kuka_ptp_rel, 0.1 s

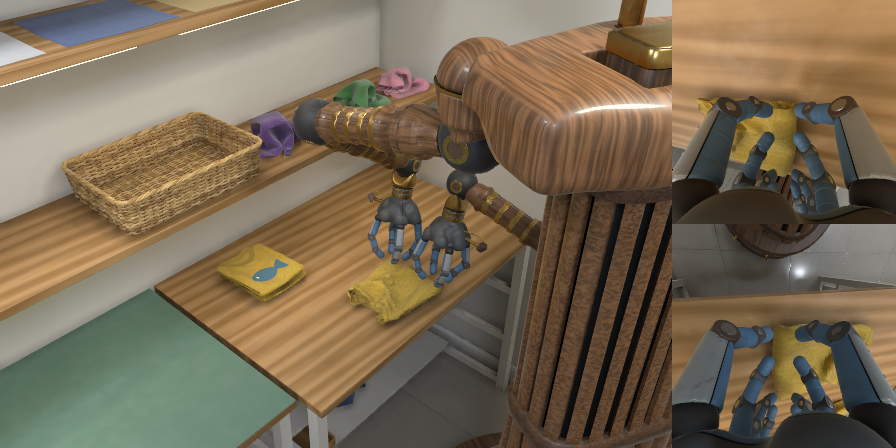R joints -61 5 28 105 12 -104 -36, 456 103 58, -7 24 -97, 30 93 21, 50, tips 0 -35 179, 35 0 179, 0 35 179, -35 0 179. L joints 29 79 -125 91 82 -70 -130, 594 177 58, -16 19 -97, 94 -26 -21, 50, tips 0 35 179, 35 0 179, 0 -35 179, -34 0 179. Torso joints 461. Base. Camera -841 788 1196, 80 -24 -55, -31 -95 -3

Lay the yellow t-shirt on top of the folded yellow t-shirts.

R: PTP_REL {A1 0.00, A2 -0.11, A3 -0.05, A4 -0.30, A5 0.04, A6 0.40, A7 -0.02}
R: GRIP(50.0)
L: PTP_REL {A1 -0.04, A2 -0.30, A3 -0.09, A4 -0.29, A5 -0.19, A6 0.10, A7 -0.08}
L: GRIP(50.1)
